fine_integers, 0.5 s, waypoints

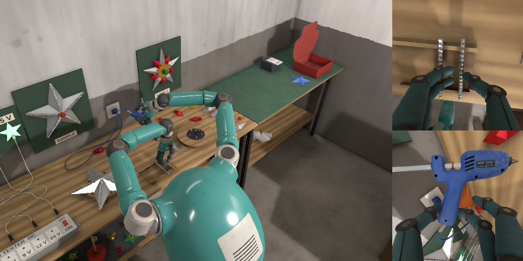R 710 -177 173, 68 27 -68, -73 29 -62, 40, tips 0 -38 146, 12 34 147, -12 4 147. L 442 -150 37, 0 6 -100, 4 -100 -6, 15, tips 0 17 146, 12 -15 147, -12 -14 146. Base. Camera -544 591 1223, 56 -55 -62, -69 -73 2
71035,-17678,17267,-14841,18047,-3168,3971,0,-3789,14580,1152,3434,14742,-1151,350,14730,44220,-14990,3744,-30812,-597,-67,1504,0,1740,14596,1152,-1509,14699,-1152,-1439,14639,0,0,0

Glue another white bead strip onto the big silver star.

71035,-17716,17263,-14848,18044,-3178,2449,0,-2168,14283,1151,2530,14635,-1152,-1734,13530,44245,-15838,3344,-30788,-591,-62,1392,0,1673,14581,1151,-1537,14638,-1151,-1450,14636,43,44,8
